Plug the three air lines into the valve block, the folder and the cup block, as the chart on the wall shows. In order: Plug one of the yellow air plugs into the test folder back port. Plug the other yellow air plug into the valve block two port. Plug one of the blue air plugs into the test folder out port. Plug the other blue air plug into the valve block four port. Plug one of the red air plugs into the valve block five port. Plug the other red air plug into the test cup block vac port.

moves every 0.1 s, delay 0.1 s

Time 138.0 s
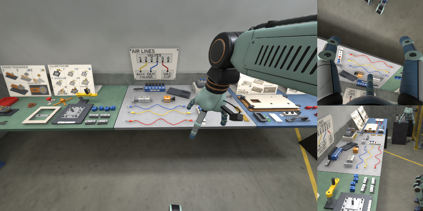C543 R544584317500600500401500512142t500418647i571541647m429541647e557512232 E507543

hold
B502501501
B508505502
B516511504
B524517506
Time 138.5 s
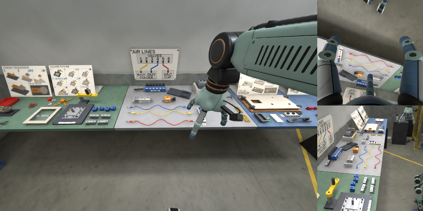C543 R544584317499600500401499512142t500418647i571541647m429541647e557512232 E507543

B532521507
B538525509
B543529511
B547532512
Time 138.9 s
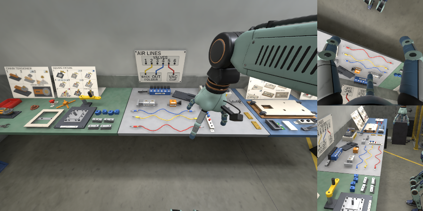C543 R544584317499600500401499512142t500418647i571541647m429541647e557512232 E507543

B551535512
B553536513
B554537514
B553536513
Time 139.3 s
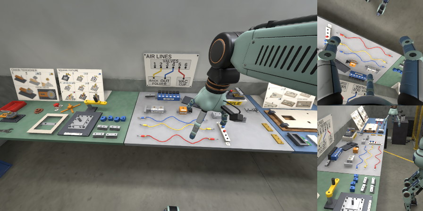C543 R544584317500600500401500512142t500418647i571541647m429541647e558512231 E507543

B553536513
B550534512
B546531512
B542528511
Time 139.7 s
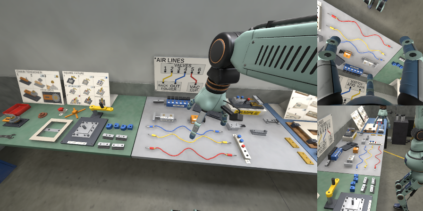C543 R544584317500600500401500512142t500418647i571541647m429541647e558512231 E507543

B536524509
B529520507
B522515505
B514509503
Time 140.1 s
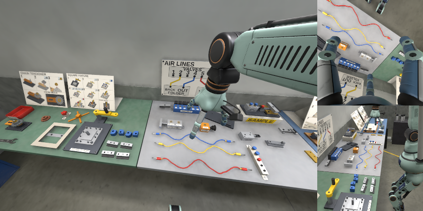C544 R544584317500600500401500512142t500418647i571541647m429541647e558512231 E507543

B506504502
hold
hold
hold
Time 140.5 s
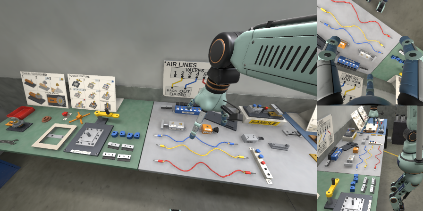C543 R544584317500600500401500512142t500418647i571541647m429541647e557512232 E507543

hold
E499500
E486502
E458507
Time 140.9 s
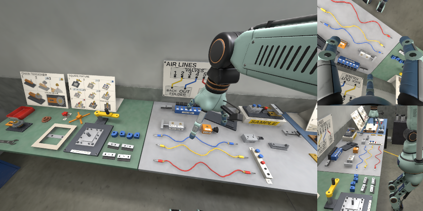C543 R542584318500600500401500511142t500418647i571541647m429541647e557512232 E506543

E425512
E402516
E397516
E415513
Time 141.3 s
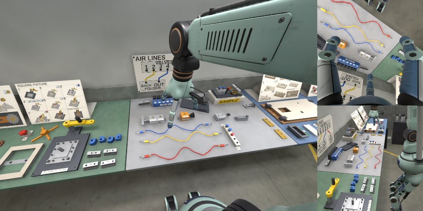C547 R509583327500600500403500475142t500418647i571541647m429541647e553511252 E486546

E447508
hold
hold
hold
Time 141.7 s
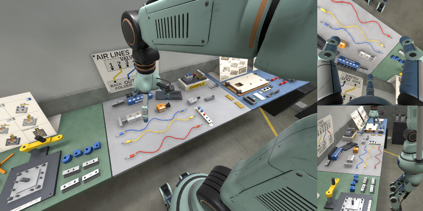C548 R492583327500600500409500458142t500418647i571541647m429541647e549510261 E475548

hold
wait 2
R498508500499508502500t500507500i494497500m506497500
R496515500499515503500t500512500i490494500m510494500
R495516500498518504500t500511500i490494500m510494500
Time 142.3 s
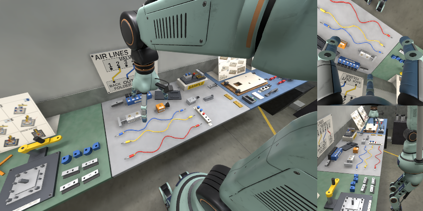C548 R491585326498600499406498465140t500422647i567539647m433539647e548510262 E475548

R496514500498518504500t500509499i491495499m509495499
R497514500498518504500t500506500i491495500m509495500
R496514500498518504500t500505500i490495500m510495500
R496513500497518504500t500506500i490494500m510494500
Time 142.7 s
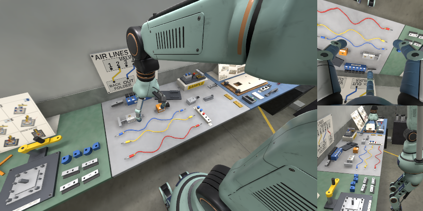C548 R489591326492600497401492492113t500434647i555532647m445532647e548510262 E475548

R496514500497518504500t500507500i490494500m510494500
R496514500497518503500t500508500i490494500m510494500
R497514500496518503500t500508500i490494500m510494500
R497513500496517504500t500508500i490494500m510494500
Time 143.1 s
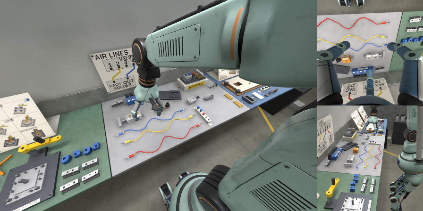C548 R487598326486599495403487520090t500442647i544525647m456525647e547510263 E475548

R496514500496517504500t500508500i490494500m510494500
R496514500496518503500t500508500i489494500m511494500
R496514500495518503500t500511500i489494500m511494500
R496513500495517503500t500512500i489494500m511494500
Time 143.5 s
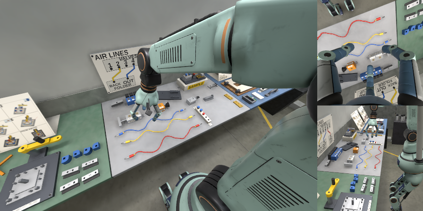C548 R485604326479598494413485547065t500452647i532518647m468518647e545510265 E475548

R497513500495517503500t500512500i489494500m511494500
R497514500495517503500t500512500i495497500m505497500
R496514500494517503500t500513500i495497500m505497500
R496514500494517503500t500513500
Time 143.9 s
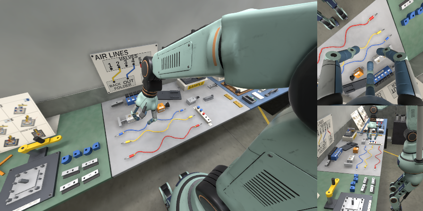C548 R483610326473596492429486569039t500467647i521513647m478513647e544511267 E475548

R496514500494517503500t500504498i492495497m508495497
R496514499493517502500t500513494i481489490m519489490
R496513500493517502500t500505498i494496497m506496497
R496513500493517503500t500513496i488493494m512493494
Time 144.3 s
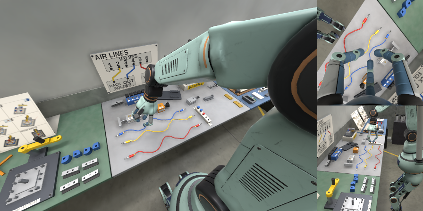C548 R481616326468594490449492586012t500480644i510506642m490506642e542512270 E475548

R497514500493517503500t500496503i511506505m489506505
R497514500493516502500t500495503
R496514500492517502500
R496514500492517502500
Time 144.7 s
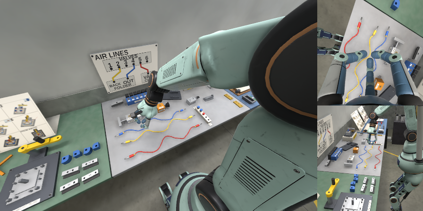C548 R480622326462592488473501596021t500480646i516509645m484509645e540512274 E475548

R496514500492516502500
R496514499491516502500
R496513500491516502500
R496513500491515502500
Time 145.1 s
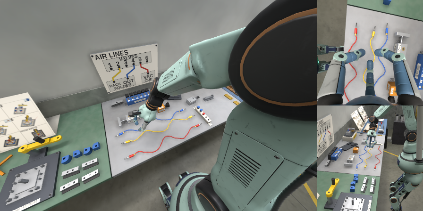C548 R478628326456589487498514599027t500478646i519510646m482510646e537514279 E475548

R496514500491515502500
R496514500490516502500
R495514500490516502500
R495514500490515501500
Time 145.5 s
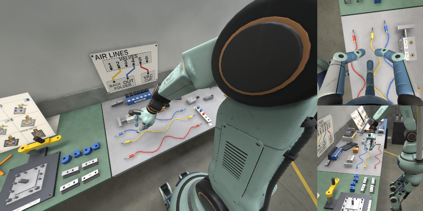C548 R476634326450585485521528594027t500478646i519510646m481510646e534516284 E475548

R495513500490515501500
R495513500490515502500
R496513500489515502500
R495513500489515501500
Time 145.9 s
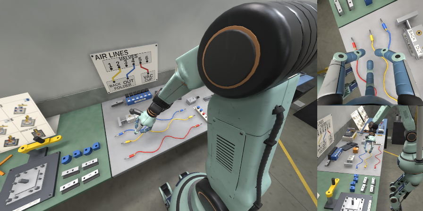C548 R473640326445582484540543581027t500478646i519510646m481510646e532519291 E475548

R495514500489514501500
R494513500489514501500
R494513500488514501500
R494513499488514501500
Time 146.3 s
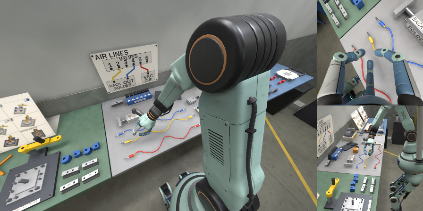C548 R471646326440578482556556561027t500478646i519510646m481510646e529523297 E475548

R493513500488514501500
R493513500487514501500
R493514500487513501500
R491516500489512501500
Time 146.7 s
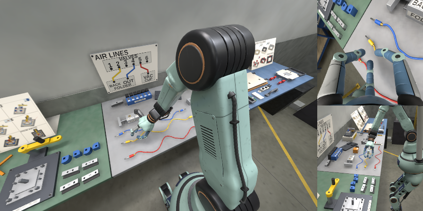C548 R468651326436574481565566536027t500478646i519510646m481510646e525528304 E475548

R490517500490511501500
R494511500494506500500
R498504500498502500500
hold
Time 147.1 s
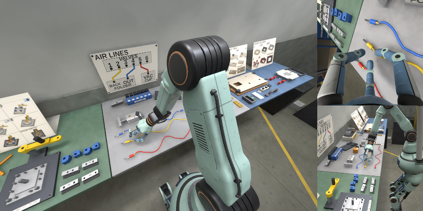C548 R465657326433571480568570520027t500478646i519510646m481510646e522532308 E475548

hold
hold
R489506496500499500500
R478512493
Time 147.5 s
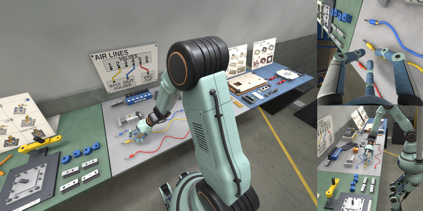C548 R464657326433571480568570520027t500478646i519510646m481510646e521533309 E475548

R477514493500499500500
R483515493500499501500
R490515496501499501500
R493514498
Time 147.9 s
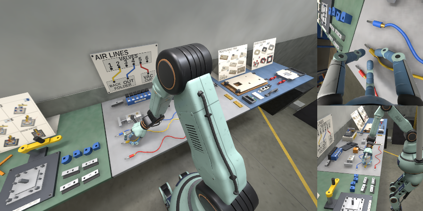C548 R455664322433571479568571521027t500478646i519510646m481510646e514538311 E475548

R496511499
R498508499
R499506499i501502501
Ri501504502m499504502
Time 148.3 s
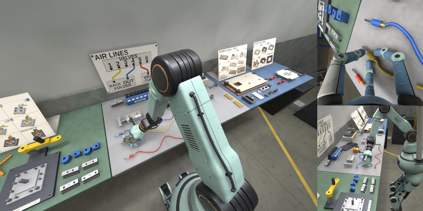C548 R454668322432571479567571522024t500478646i518507645m482507645e512541313 E475548

Ri501506502m498506502
Ri501507503m498507503
Rm498508503
Ri502508503m497509503
Ri502509503m497510504
R498506499i502510503m497511504
R498507499i503511503m497511504
R497508499i503512503m496513503
Ri503513503
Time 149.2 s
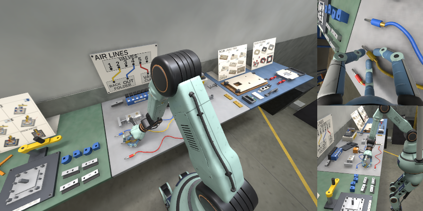C548 R453668322432571479567571522023t500478646i518507646m483506645e512541313 E475548

Ri503514503m495515504
Ri503515503m495516504
Rt500505500i492499501m508500501
Ri484494494m517494493
hold
Ri490499496m510499495
Ri491503498m510501497
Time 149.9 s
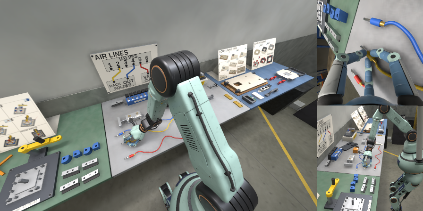C548 R454669322433571479567571522012t500482647i513501644m488501643e512541313 E475548

R499502500t500502500i492504498
Rt500503500i492504499m511500498
Rt500504500m511500497
Rt500504499i493504499
Rt500505498m511499496
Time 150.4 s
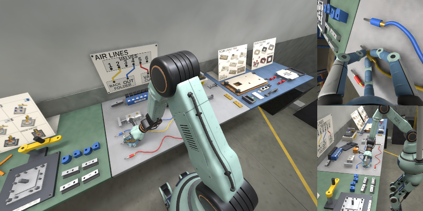C548 R453669322432571479567571522012t500483647i513501645m488501645e512541313 E475548

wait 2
R499500500
R499497500
R499491500t500499499i491502497
R500486500t500496500i489498495m512497495
